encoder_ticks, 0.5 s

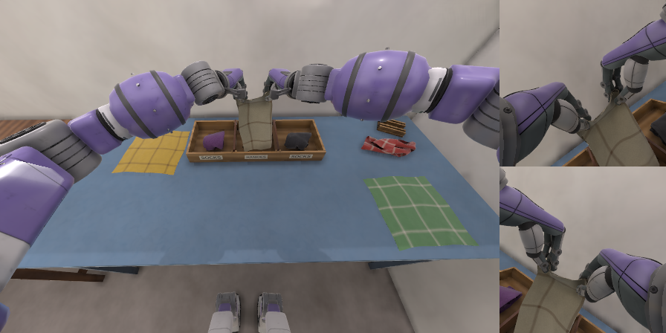R joints 106 37 -102 94 27 -37 85, 644 -62 281, 37 24 -90, 89 17 42, 0, tips 16 44 122, 21 57 126, 4 54 124, -13 51 122. L joints 84 31 -71 92 26 -50 61, 644 24 281, 37 -24 -90, -89 17 -42, 0, tips 15 -40 125, 24 -51 126, 4 -49 126, -13 -47 122. Torso joints 496. Base. Head 0 54. Camera 122 0 600, 59 0 -81, 0 -100 0
3250,2474,884,3114,2352,1623,3010,0,16,44,122,21,57,126,4,54,124,-13,51,122,3000,2397,1242,3093,2344,1482,2747,0,15,-40,125,24,-51,126,4,-49,126,-13,-47,122,496,0,0,2048,2048,2663

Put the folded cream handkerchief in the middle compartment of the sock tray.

3164,2410,901,2965,2232,1700,3059,0,17,57,117,20,45,121,4,51,123,-13,52,122,2958,2342,1234,2946,2265,1609,2749,0,18,-64,116,20,-37,120,4,-42,122,-13,-47,122,496,0,0,2048,2047,2662
